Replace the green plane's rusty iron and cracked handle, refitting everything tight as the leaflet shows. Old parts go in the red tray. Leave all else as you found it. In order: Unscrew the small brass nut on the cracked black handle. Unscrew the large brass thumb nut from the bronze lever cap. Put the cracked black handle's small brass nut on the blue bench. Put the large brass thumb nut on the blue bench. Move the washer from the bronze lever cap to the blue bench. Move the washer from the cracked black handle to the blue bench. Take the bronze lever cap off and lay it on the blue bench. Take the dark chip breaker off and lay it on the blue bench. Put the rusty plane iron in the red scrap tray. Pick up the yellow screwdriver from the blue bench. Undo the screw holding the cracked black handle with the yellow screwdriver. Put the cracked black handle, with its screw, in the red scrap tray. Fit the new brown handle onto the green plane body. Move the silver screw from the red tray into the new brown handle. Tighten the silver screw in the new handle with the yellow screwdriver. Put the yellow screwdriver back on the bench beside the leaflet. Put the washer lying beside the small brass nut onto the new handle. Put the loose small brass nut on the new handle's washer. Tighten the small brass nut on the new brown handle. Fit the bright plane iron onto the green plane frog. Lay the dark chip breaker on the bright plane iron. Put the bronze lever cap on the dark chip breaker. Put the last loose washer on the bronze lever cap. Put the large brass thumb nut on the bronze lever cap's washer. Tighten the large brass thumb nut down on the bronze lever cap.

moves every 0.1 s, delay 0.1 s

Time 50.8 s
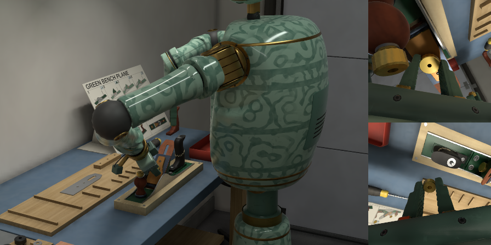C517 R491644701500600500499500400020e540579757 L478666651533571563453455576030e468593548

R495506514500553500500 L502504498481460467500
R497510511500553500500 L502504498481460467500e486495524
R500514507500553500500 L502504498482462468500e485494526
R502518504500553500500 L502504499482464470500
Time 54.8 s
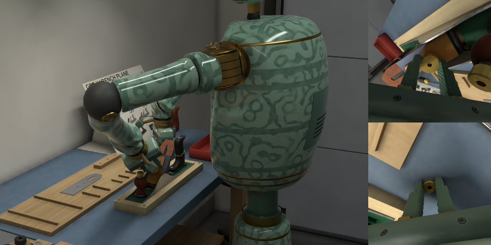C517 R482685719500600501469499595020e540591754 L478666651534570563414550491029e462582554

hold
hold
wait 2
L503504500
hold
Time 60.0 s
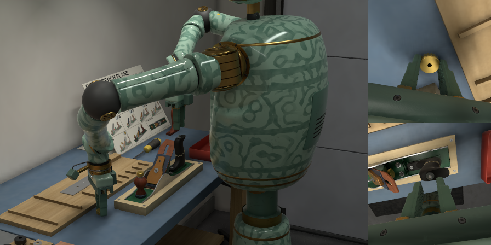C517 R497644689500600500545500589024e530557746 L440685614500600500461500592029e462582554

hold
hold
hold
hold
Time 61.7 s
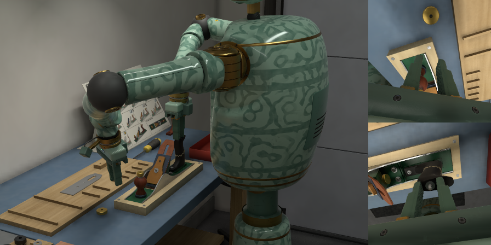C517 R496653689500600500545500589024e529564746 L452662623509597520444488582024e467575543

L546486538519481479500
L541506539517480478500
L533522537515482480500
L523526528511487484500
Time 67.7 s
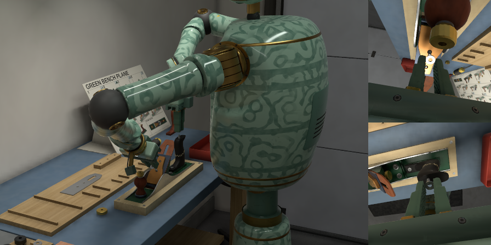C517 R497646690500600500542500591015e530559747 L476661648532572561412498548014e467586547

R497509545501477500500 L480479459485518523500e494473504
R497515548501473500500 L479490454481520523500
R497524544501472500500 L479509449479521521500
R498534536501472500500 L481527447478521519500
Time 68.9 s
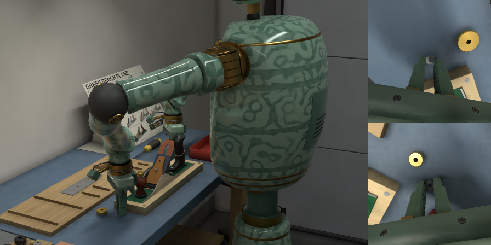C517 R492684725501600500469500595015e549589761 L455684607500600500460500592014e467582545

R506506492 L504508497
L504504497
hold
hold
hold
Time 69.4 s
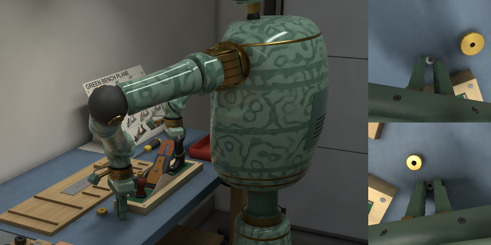C517 R492686725500600500469500595015e549591760 L455686607499600500461500592014e466584546

hold
R506498492
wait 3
R506501492
R506502492 L504502497
hold
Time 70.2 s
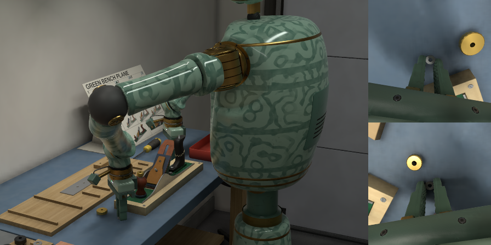C517 R491686725500600500469500595015e549591760 L455686607499600500461500592014e466584546

L503502497499500500510
hold
hold
hold
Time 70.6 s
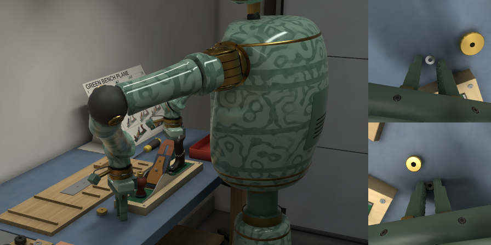C517 R491686725500600500470500595015e549591760 L455686607499600500461500592024e466584547

L504501496
L504493496
L504483497
L504472500501499499500
L506464506503497498511
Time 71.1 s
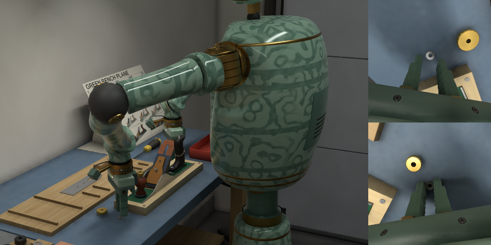C517 R491686725500600500469500595015e549591760 L455681607499600500460500592024e467582545

L512460520509491494500
L519458534515485490500
L523458543519482486500e488491517
L525459548521481483500
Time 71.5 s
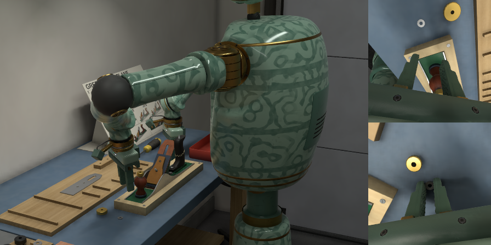C517 R491686725500600500469500595015e549591760 L460663618508598517446490583035e470576540

L527470550520480481500
L531483551518480480500
L532501551516481480500
L529514548515484482500
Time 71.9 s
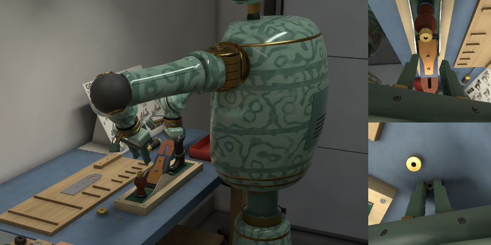C517 R491686725500600500470500595015e549591760 L470652639524585547422488561035e469575541

L524518536511488487500
L516515523507493493500
L509510511504497499500
L504507504
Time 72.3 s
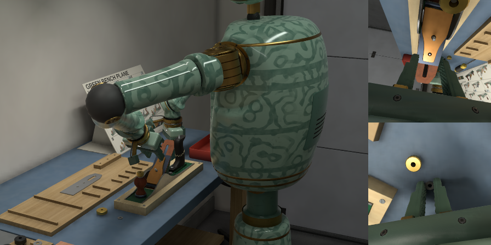C517 R491686725500600500470500595015e549591760 L479656653532572562411500546035e465583549

hold
hold
L502509502
L504514506500503507500
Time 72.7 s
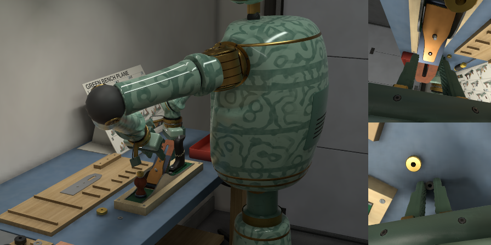C517 R491686725500600500470500595015e549591760 L479657654532571563411500545035e465584549

R507500492 L506518510
R507500492499498500510 L507519512500502507500
L506516511
L505513507
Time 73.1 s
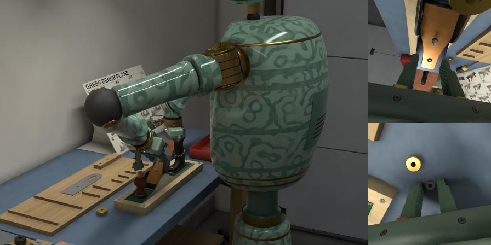C517 R491686725500600500470500595024e549591760 L481662658533571563411500546035e463587555

L503509503
R508498491500497499500 L502506501500501507464
R508492491
R507484491
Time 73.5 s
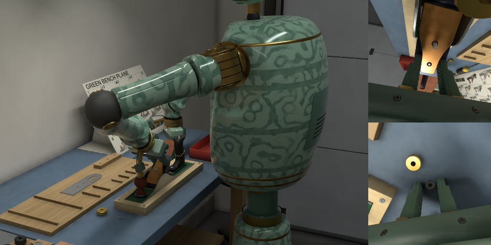C517 R491686725500600500469500595024e549591760 L482663660533571563411500546023e462589557

R507474492499497500500
R510466490499494500520
R515459488500485499500
R520454486500475499500
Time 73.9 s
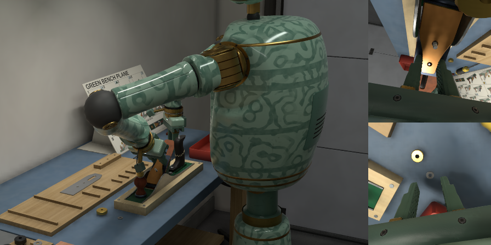C517 R492674725499600500466499594045e551586762 L482663660533571563411500546023e462589557

R524450484500467499500
R527449483500463499500
R527451482500463499500
R525455484501466499500
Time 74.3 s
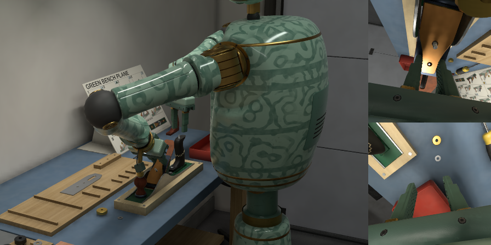C517 R498654722499600500430499572045e556575766 L482663660533571563411500546023e462589557

R521467486501474498500
R516478489500481498500
R512490492
R508497494500495499500
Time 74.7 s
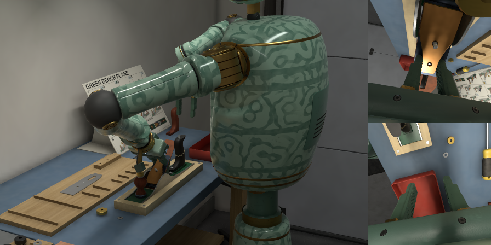C517 R503641719500600500412500547044e560567767 L482663660533571563411500546023e462589557

hold
hold
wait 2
R506501495
hold
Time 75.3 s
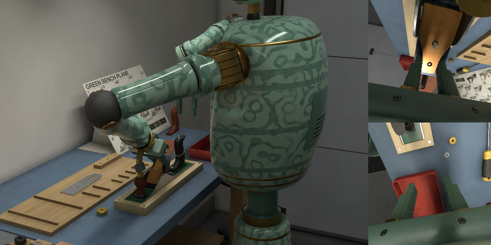C517 R504641719500600500411500546044e560567767 L482663660533571563411500546023e462589557

R506501496
hold
hold
hold
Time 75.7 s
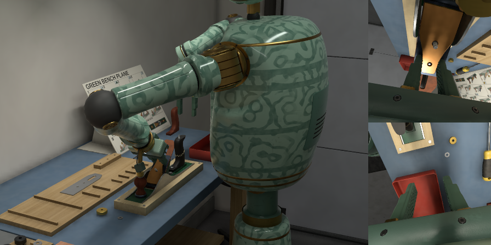C517 R504641719500600500411500546044e560567767 L482663660533571563411500546023e462589557

L499499495
L497494490500502507500
L496489487
L496486487499503508500
L499478493497503509500
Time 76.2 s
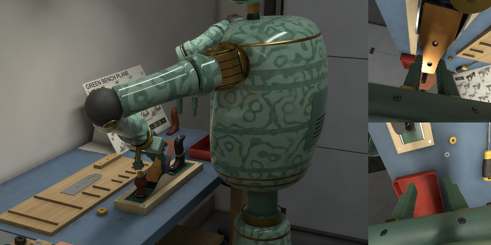C517 R504641719500600500411500546044e560567767 L481660657533570563411501546023e463586553

L500472497494504511500
L498472487485508517500e485466526
L491476471476512522500e485455529
L483487456474515523500e490460523
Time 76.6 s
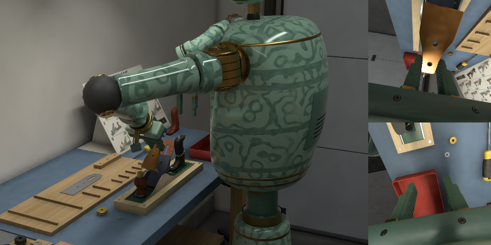C517 R504641719500600500411500546044e560567767 L480648653528579555413497550023e463576552

Re485503494 L479499446476515519500
L479508439478514515500
L478512437479513513500
L483517438481511510500
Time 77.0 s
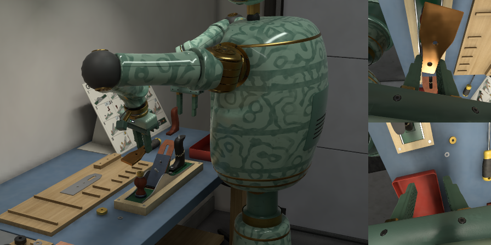C517 R504641719500600500411500546044e560566767 L469645634510597523426492567023e464564549

Re487507495 L489522442484508508500e501512497
L500530448489504505500e503524493
L511538452493501503500e505529492
L518544455496498502500e507530492
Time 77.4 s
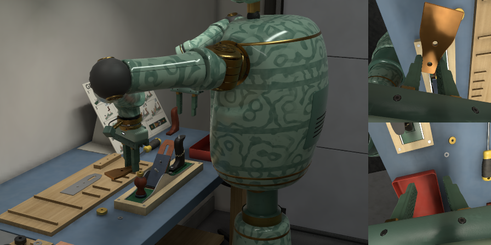C517 R504641719500600500411500546044e560566767 L463653612501600503435498576023e471569539

L521545459498496501500e505522496
L519548469498496500500e495521507
L513549480e484522519
L507542490499499500500e477520527
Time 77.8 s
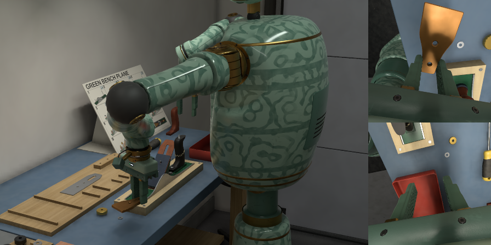C517 R504641719500600500411500546044e560566767 L470671597500600500432500573023e480579529

L503531496
L503521497
L504514497
L504508497
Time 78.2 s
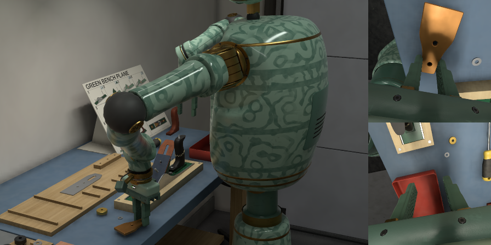C517 R504641719500600500411500546044e560566767 L471684595500600500431500572023e477585533

hold
hold
hold
L503501498
hold
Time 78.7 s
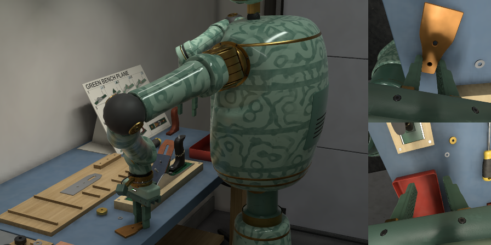C517 R504641719500600500411500546044e560566767 L471686595500600500431500572023e477586533

L503502497499501501513
hold
hold
hold
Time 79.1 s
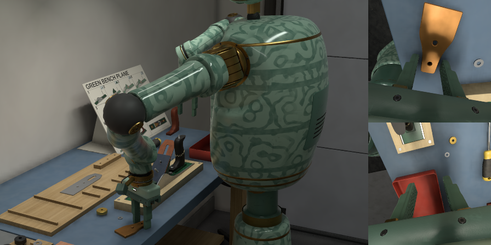C517 R504641719500600500411500546044e560566767 L471686595499600500431500573036e477585533

L503502497
L503495497
L504486498
L504475500500500499500
L503468504502500498522
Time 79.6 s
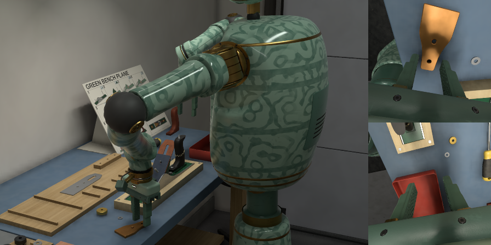C517 R504641719500600500411500546044e560566767 L470682595499600500431500573036e478584532

L501466519507500496500
L499468535512500494500
L497468547515499492500
L496467552517499491500
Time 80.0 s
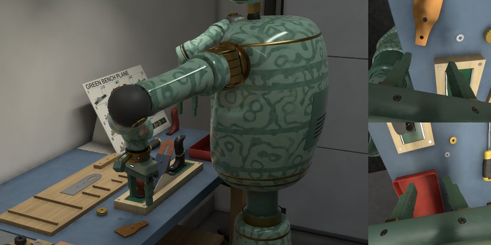C517 R504641719500600500411500546044e560566767 L470668604504599510431496572058e480579529

L497467554518498491500
L500471554518497490500e466496539
L507484553517494488500e467504540
L513498551517490486500
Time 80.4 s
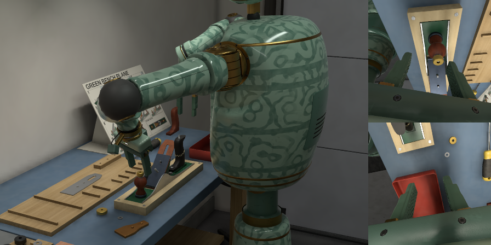C517 R504641719500600500411500546044e560566767 L468654626517593534427489568058e474577535

L521513547515486484500
L522523540513486484500
L520524529510489488500
L515518519506493493500
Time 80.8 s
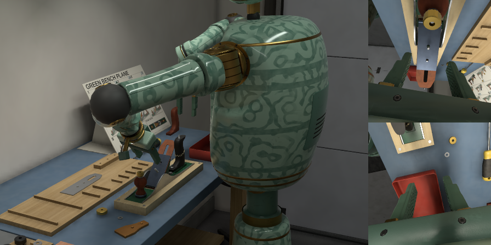C517 R504641719500600500411500546044e560566767 L475656646529578556415494553058e468584544

L509512509503497498500
hold
hold
hold
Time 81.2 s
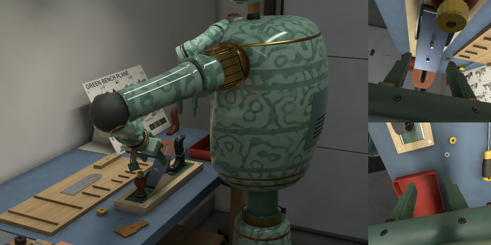C517 R504641719500600500411500546044e560566767 L478660652532571563411500546058e467588547

hold
L503509501
L505513505499501505500
L507517509499502506500
L507519511
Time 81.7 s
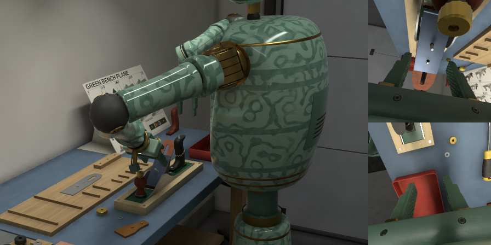C517 R504641719500600500411500546044e560566767 L479662653532571563411500545058e466589549

L506517510500502507500
L505513506
L503508502
hold
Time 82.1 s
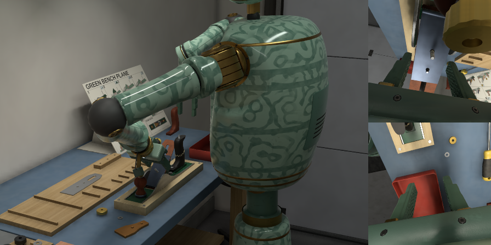C517 R504641719500600500411500546044e560566767 L481667657532571563411500545058e465593554

hold
L501505499500503507460
L501505499500503507460
L501505499500502507460
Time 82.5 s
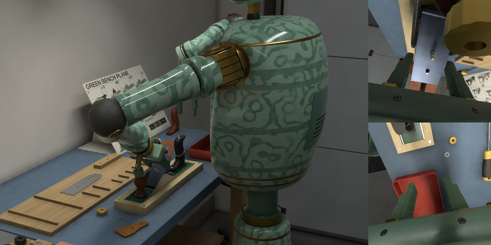C517 R504641719500600500411500546044e560566767 L481667658532571563411500546049e465593554

L501505499500502507490
L501505499500502506490
L501505499500502506490
hold
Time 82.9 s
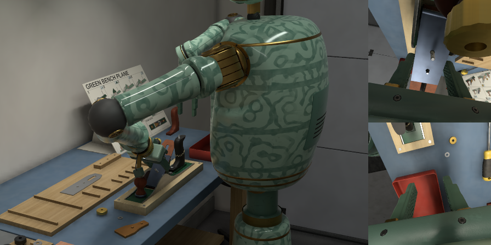C517 R504641719500600500411500546044e560566767 L481667658532571563411500546049e465593554

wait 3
L499499494
L497493489
L496487486499502506500
L496483487
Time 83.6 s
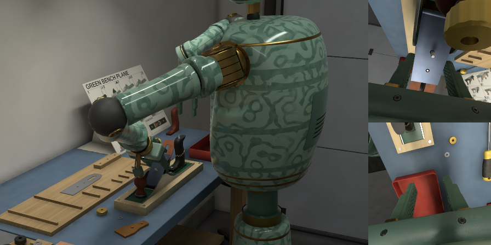C517 R504641719500600500411500546044e560566767 L480665656532570563411500545049e465592552

L499473492495504509500
L501465494490506512500
L498465485481510517500e480463528
R505501495500499500520 L491471470474514522500e481458530
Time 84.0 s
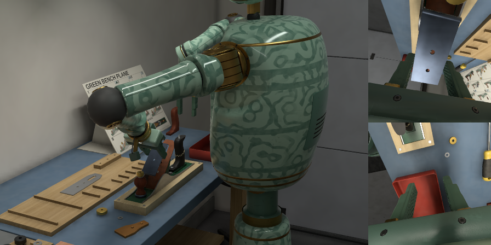C517 R504641719500600500411500546044e560566767 L479652652529576558412498548049e465583548

R504499489501499500500 L483486454474516522500e488466522
R502498481503499499500 L480501442476516518500e495478510
R499496468505499497500 L476512435478515514500
R495493457506499497500 L473515433479515512500
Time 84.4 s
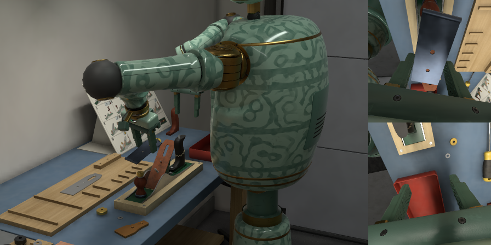C517 R504641716500600502411499546064e556565766 L470645637512596526425492566049e464569548

R492492448507500497500 L472519436483515509500
R491494446508500496500 L471524440487514507500
R488500446508500496500 L469530444492514504500
R484506446508500496500 L467534447496514503500
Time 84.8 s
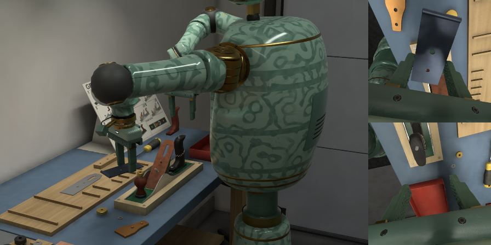C517 R499638698505599512411499546064e534558750 L457652612501600503441498580049e471570538

R481512447508500496500 L466536450498513501500
R480515449507499497500 L468537452499513501500e488510514
R480516453506499497500 L475541461499511501500e480510522
R483515458506500497500 L484545471499508501500e473514530
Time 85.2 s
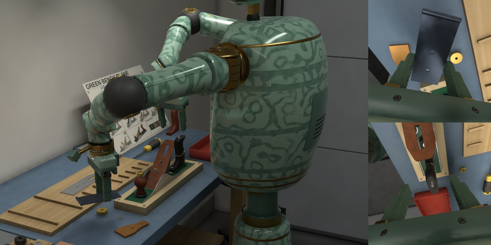C517 R491642678512596524411500546064e516557723 L443666593501600500457500590049e478575530

R487512468504500498500 L493542484e468518537
R492508479502499500500 L499535492e470517536
R497504490501499501500 L502524497e472515535
L504516498
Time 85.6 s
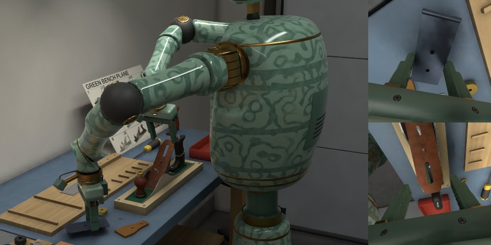C517 R485647665516594530411500546064e510562705 L438682586501600500463500593049e475579533

hold
L503503497
hold
hold
